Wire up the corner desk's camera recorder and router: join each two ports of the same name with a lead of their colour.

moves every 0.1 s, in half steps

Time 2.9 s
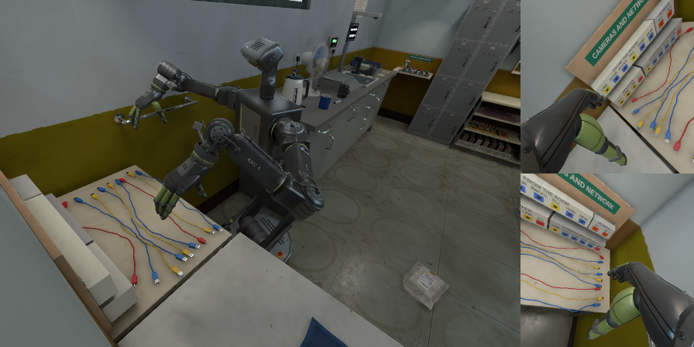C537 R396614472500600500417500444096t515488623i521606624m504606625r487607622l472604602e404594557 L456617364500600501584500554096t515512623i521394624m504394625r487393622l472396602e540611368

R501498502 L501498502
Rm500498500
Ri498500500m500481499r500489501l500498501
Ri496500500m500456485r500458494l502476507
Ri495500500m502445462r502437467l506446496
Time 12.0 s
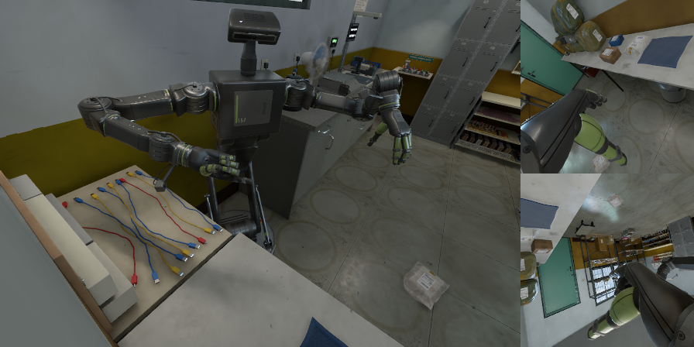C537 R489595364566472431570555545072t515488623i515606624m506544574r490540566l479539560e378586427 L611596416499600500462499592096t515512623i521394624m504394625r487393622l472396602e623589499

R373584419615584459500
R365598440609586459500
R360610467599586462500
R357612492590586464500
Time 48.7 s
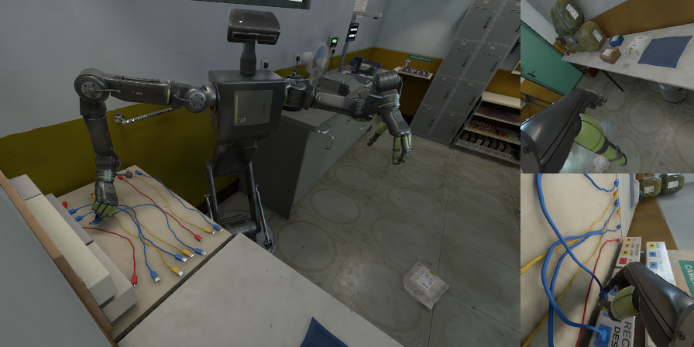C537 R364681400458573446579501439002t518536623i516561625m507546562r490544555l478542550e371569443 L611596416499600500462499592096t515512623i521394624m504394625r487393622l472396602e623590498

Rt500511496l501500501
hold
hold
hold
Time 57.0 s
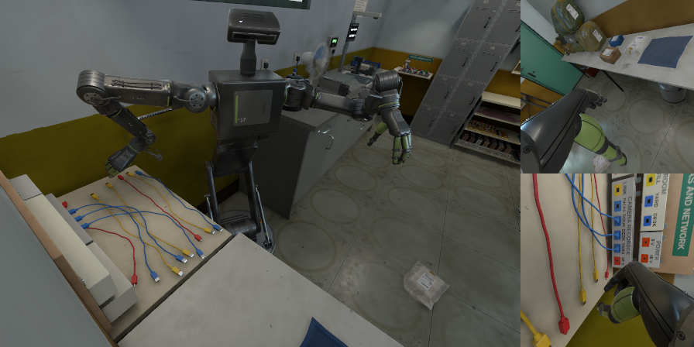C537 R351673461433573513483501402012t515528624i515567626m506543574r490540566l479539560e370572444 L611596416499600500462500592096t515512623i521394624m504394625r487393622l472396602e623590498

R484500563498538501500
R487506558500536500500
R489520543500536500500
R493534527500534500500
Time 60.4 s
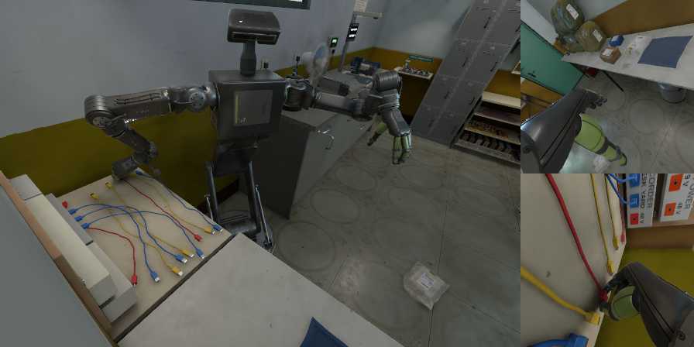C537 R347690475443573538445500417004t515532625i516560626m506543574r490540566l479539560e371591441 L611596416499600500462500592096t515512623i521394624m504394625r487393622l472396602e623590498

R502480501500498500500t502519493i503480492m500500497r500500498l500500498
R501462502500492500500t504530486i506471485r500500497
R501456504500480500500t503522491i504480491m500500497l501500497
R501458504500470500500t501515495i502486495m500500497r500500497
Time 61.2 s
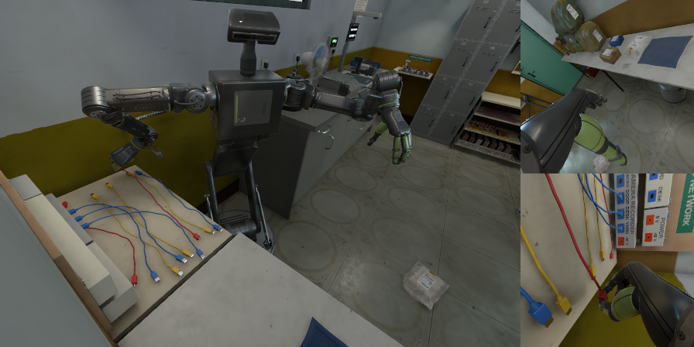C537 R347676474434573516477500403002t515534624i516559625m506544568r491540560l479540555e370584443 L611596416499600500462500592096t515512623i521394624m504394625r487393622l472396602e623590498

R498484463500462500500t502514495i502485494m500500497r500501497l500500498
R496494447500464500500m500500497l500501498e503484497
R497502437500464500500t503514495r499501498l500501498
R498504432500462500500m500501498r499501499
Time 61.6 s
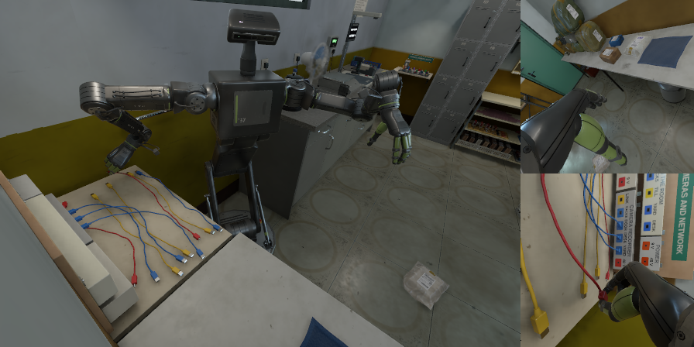C537 R346674463432573497506501400003t515533624i516558625m506544564r490541557l479541552e370579442 L611596416499600500462500592096t515512623i521394624m504394625r487393622l472396602e623590498

R497504430498462501500t503515495i502486495r499501499l500501499
R494504433500462500500t503519494i503482493m500501499r500501499
R490504441500462500500t503522492i504479491r500502499
R487504447500462500500t503519494i503482493
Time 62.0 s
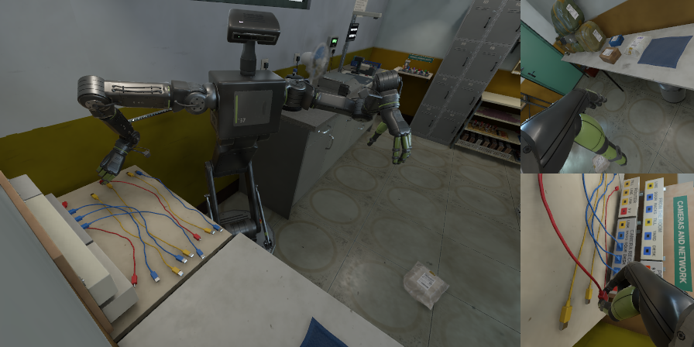C537 R345676447436573477534500406003t515534624i516558625m506545563r490542556l478542551e371575441 L611596416499600500462500592096t515512623i521394624m504394625r487393622l472396602e623590498

R481502455499462498500t502516495i502484494
R476500459499462498500t502515495i502485494
R473502464500464500500
R471502464500464500500
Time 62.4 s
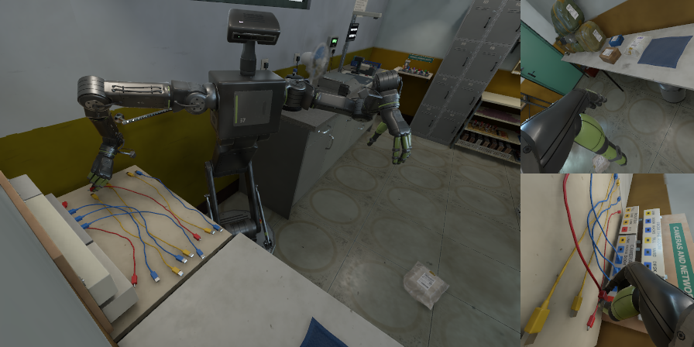C537 R340677437445573460560500420003t515534624i516559625m506545563r490543556l478542551e371576441 L611596416499600500462500592096t515512623i521394624m504394625r487393622l472396602e623590498

R466506462500464500500
R463514458500468500500
R468518459500474500500
R474516468500482500500
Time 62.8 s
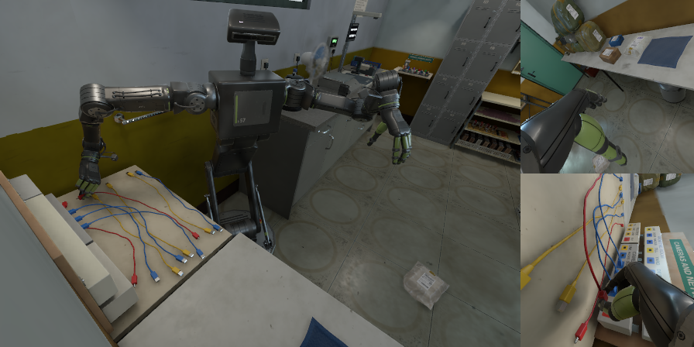C537 R333680427457574448578500437003t515534624i516559625m506545563r490543556l478542551e370583442 L611596416499600500462500592096t515512623i521394624m504394625r487393622l472396602e623590498

R487506483
hold
R502496501
hold
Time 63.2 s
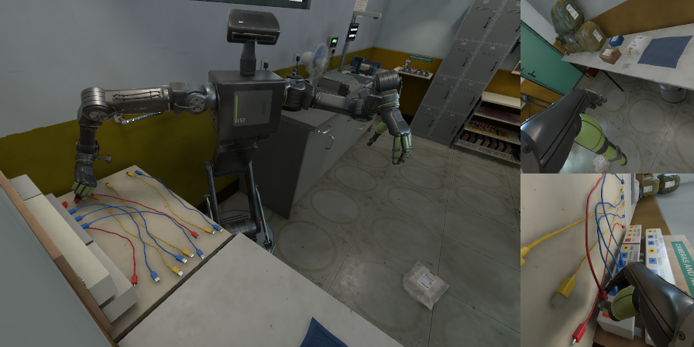C537 R332681425459574446580500439003t515534624i516559625m506545563r490543556l478542551e370585442 L611596416499600500462500592096t515512623i521394624m504394625r487393622l472396602e623590498

R500498500
R491496490499498502500
R483492478
R480492474
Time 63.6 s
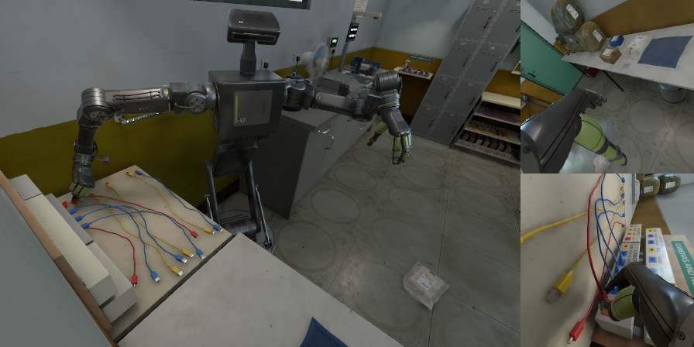C537 R330681422459573445580500440003t515534624i516559625m506545563r490543556l478542551e370585442 L611596416499600500462500592096t515512623i521394624m504394625r487393622l472396602e623590498

R481492476
R489494482
R493496490
R496496493
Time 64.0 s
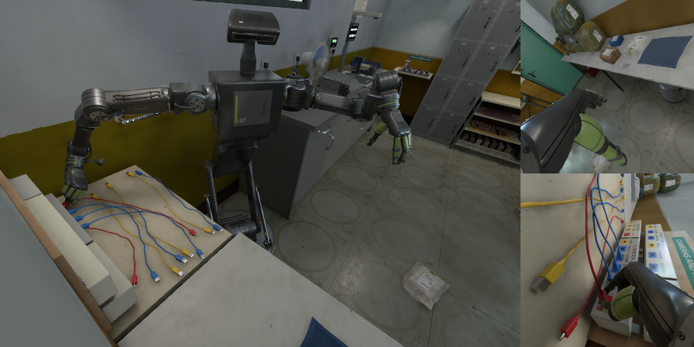C537 R326680418459573445580501440003t515534624i516559625m506545563r490543556l478542551e370586442 L611596416499600500462500592096t515512623i521394624m504394625r487393622l472396602e623590498

R496498495
R496496493
R494496493t501517494i503484494
Rt501520492i503480492
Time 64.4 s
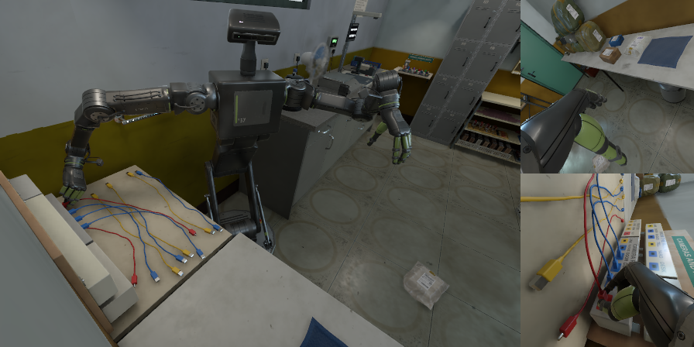C537 R326680417459573446580500440003t517534624i516559625m506545563r490543556l478542551e370586442 L611596416499600500462500592096t515512623i521394624m504394625r487393622l472396602e623590498

Rt501523491i504477490
Rt501526489i505474488
Rt502529487i506471485
Rt502532485i506468483
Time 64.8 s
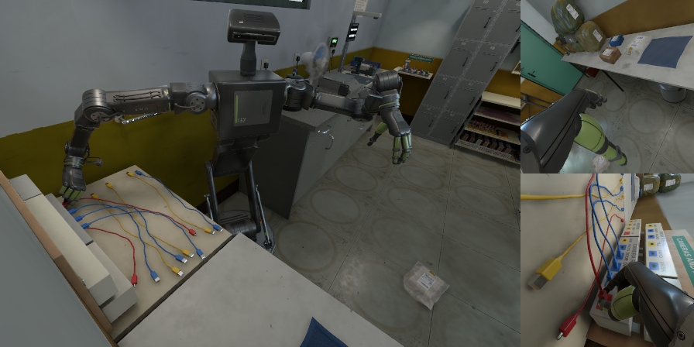C537 R326680417459573446580500440002t516535624i516559625m506545563r490543556l478542551e370586442 L611596416499600500462500592096t515512623i521394624m504394625r487393622l472396602e623590498

hold
hold
R498500499495498504500
R496502501491496507500
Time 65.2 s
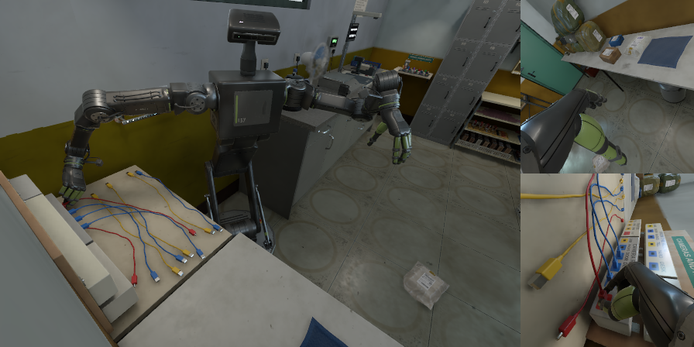C537 R326680417459572444580500441002t516535624i516559625m506545563r490543556l478542551e370587442 L611596416499600500462500592096t515512623i521394624m504394625r487393622l472396602e623590498

R493500498
R490498493
R487496489
R487498489
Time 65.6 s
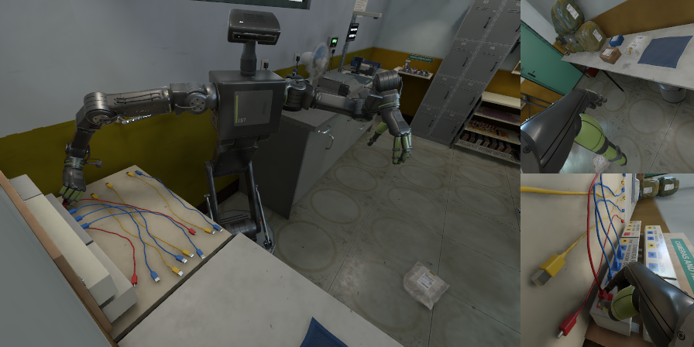C537 R325681416459571442581500442002t516535623i516559625m506545563r490543556l478542551e370589442 L611596416499600500462500592096t515512623i521394624m504394625r487393622l472396602e623590498

R487498491
hold
hold
hold
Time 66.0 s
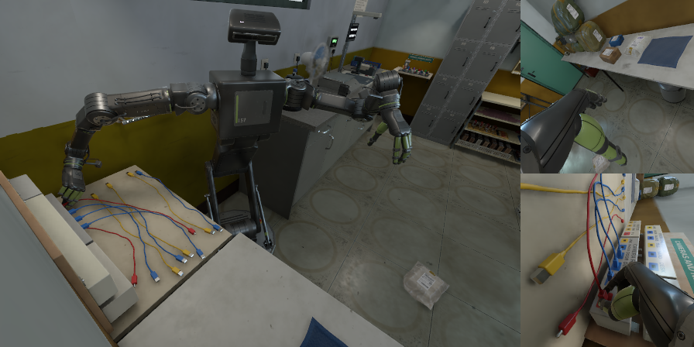C537 R325681416459570442581500442002t516535623i516559625m506545563r490543556l478542551e370589443 L612596416499600500462500592096t515512623i521394624m504394625r487393622l472396602e623590498

R489498491499500504500i506467482
R487498489500498506500
R487498489502496508500
R485498490504494507500
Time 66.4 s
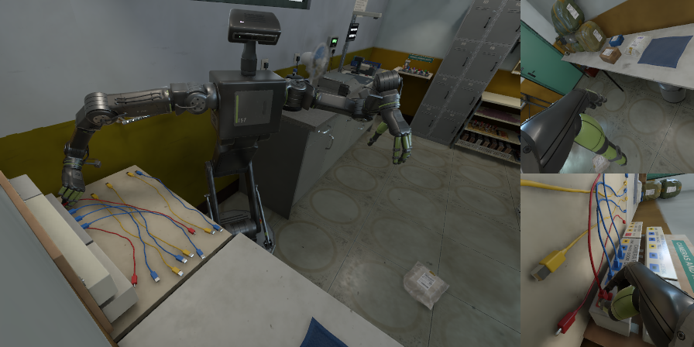C537 R324681416458570442583503444001t516535623i517559625m506545563r490543556l478542551e370589442 L612596416499600500462500592096t515512623i521394624m504394625r487393622l472396602e623590498

R484498488504494507500
R482498488502496508500
R480498487503494510500
R477498486503492510500
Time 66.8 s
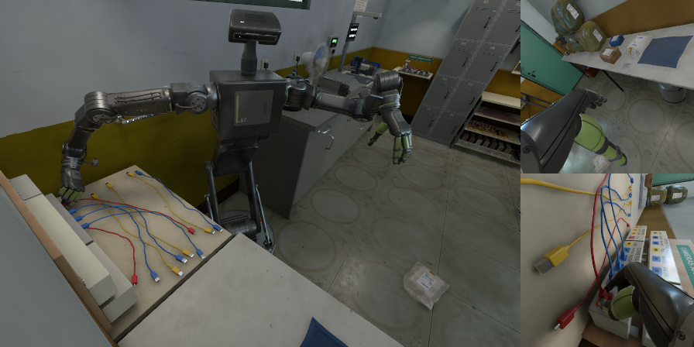C537 R324681416458570442585508448001t517537623i516560625m506545563r490543556l478542551e370588442 L612596416499600500462500592096t515512623i521394624m504394625r487393622l472396602e623590498

R481500485502496508500
R485502483
R488500487496506499500
R490500493492512492500
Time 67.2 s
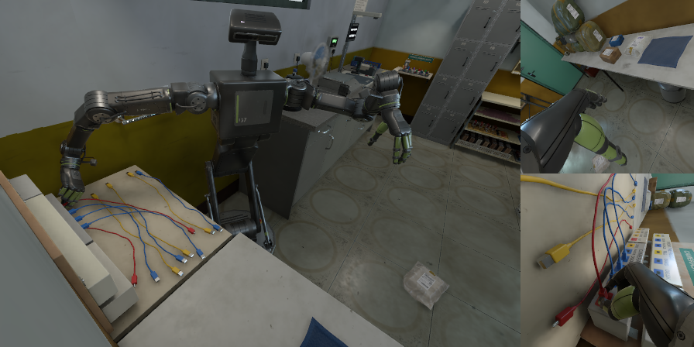C537 R324680416458570443586509449000t518537623i516561626m506545563r490543556l478542551e370588442 L612596416499600500462500592096t515512623i521394624m504394625r487393622l472396602e623590498

R491500496489514491500
R493500498490514493500
R493500498495510495500
Rt504530485i506464481
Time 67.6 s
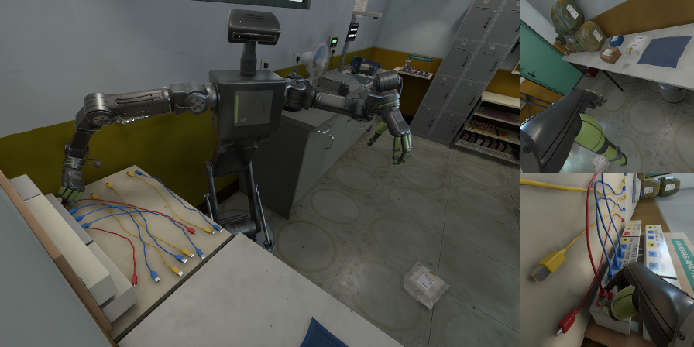C537 R324681416458570442581500442000t516537623i516561626m506545563r490543556l478542551e370590442 L611596416499600500462500592096t515512623i521394624m504394625r487393622l472396602e623590498

hold
hold
R496498499t502516494i502481493
R498498501t499500500i500499500
Rt500498500i500502500
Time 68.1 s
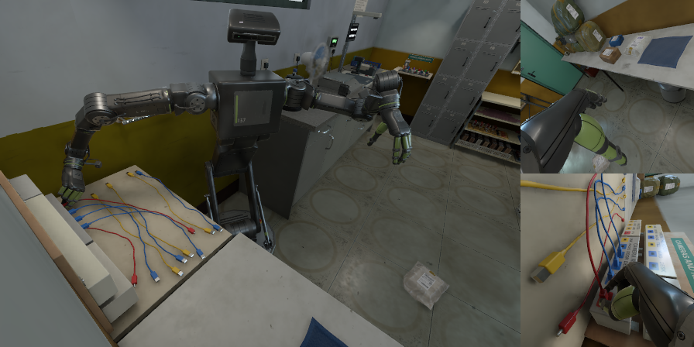C537 R324681416458570442581501441003t515536623i516562626m506545563r490543556l478542551e370589442 L611596416499600500462499592096t515512623i521394624m504394625r487393622l472396602e623590498

R501496502t501496500i501504500
R510488514t501493500i500504499m500500502r500499502l500499501
R523478529t500493501i499504499m500499507r500497503l500499504
R536470546500504500500i499501500m500498508r500499505l500499503
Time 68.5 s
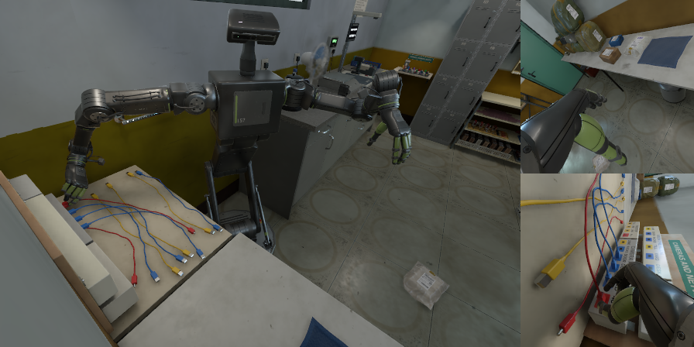C537 R327678420457570443580501441011t516529624i516567625m506544567r490541558l478540554e370586442 L611596416499600500462499592096t515512623i521394624m504394625r487393622l472396602e623590498

R545466558500510500500m500499507r500499503l501499505
R547476555499520498500m500500505l500500503
R543488548499530498500m500500502r500499505l500500503
R537496544499534498500m500501502
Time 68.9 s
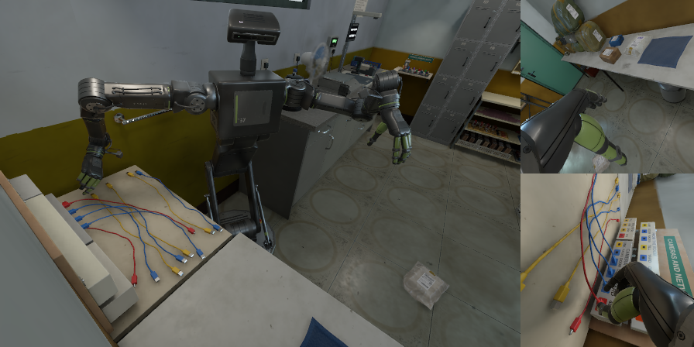C537 R336674432448570451568500427012t515528624i515567626m506543573r490540563l478540558e371577441 L611596416499600500462500592096t515512623i521394624m504394625r487393622l472396602e623590498

R534500540499534498500r500500504
R534500540499536498500l501500501
R532498541501536498500
R529498544502534499500
